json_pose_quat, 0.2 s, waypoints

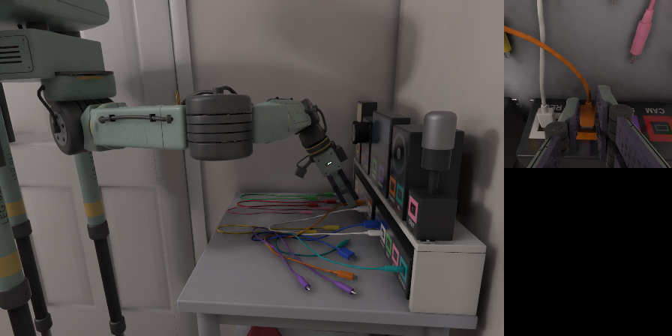R 791 181 50, 49 2 -87, -4 100 0, 15. Base. Camera 659 -620 350, -14 96 -26, 99 13 -4
{"arm": {"position": [0.791, 0.181, 0.050], "rotation": [0.255, -0.020, 0.967, 0.004], "gripper": 0.015}, "base": [0.000, 0.000, 0.000]}

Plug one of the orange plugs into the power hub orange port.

{"arm": {"position": [0.800, 0.181, 0.051], "rotation": [0.261, -0.020, 0.965, 0.004], "gripper": 0.000}}
